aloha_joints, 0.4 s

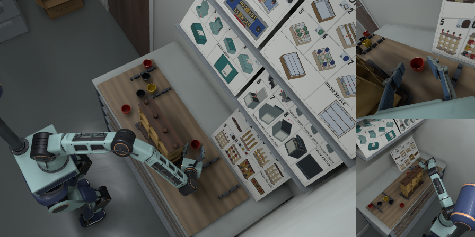R joints 31 70 -32 60 91 88 55, 648 -299 101, 61 60 -51, 70 -71 0, 68. Torso joints 373. Base. Camera 151 -699 1744, 28 32 -90, 84 -54 7
[0.542, 1.229, -0.564, 1.040, 1.584, 1.537, 0.956, 0.49, 0.373, 0.000, 0.000, 0.000]

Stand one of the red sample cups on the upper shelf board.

[0.527, 1.279, -0.568, 1.026, 1.628, 1.521, 0.933, 0.49, 0.372, 0.000, 0.000, 0.000]
